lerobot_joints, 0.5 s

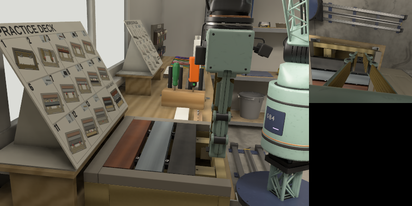R joints -35 52 63 0 65 64, 841 563 130, 0 0 -100, 49 87 0, 23. Torso joints 17. Base. Camera 1185 1058 388, -35 -89 -28, -93 36 3
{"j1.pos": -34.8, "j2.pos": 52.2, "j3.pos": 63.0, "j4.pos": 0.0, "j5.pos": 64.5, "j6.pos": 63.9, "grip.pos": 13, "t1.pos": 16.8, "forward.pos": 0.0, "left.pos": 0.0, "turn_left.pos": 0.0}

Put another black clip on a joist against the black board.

{"j1.pos": -34.9, "j2.pos": 53.2, "j3.pos": 63.1, "j4.pos": 0.0, "j5.pos": 63.5, "j6.pos": 64.1, "grip.pos": 0, "t1.pos": 16.7, "forward.pos": 0.0, "left.pos": 0.0, "turn_left.pos": 0.0}
